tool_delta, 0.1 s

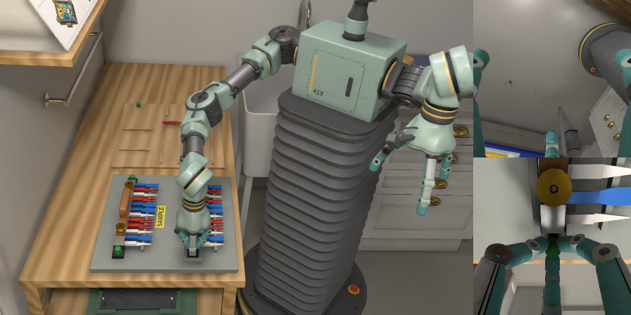R -54 961 942, 0 100 0, 89 0 -45, 12, tips 0 -13 146, 13 7 146, -12 8 146. L 391 558 755, 0 100 0, -81 0 59, 142, tips 0 82 147, 71 -41 147, -71 -41 147. Base. Camera 1818, 4 57 82, 100 -7 0

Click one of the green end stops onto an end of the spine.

R500500500500500500488t500508496i490494494m511494494 L500500500500500500500 B500500500
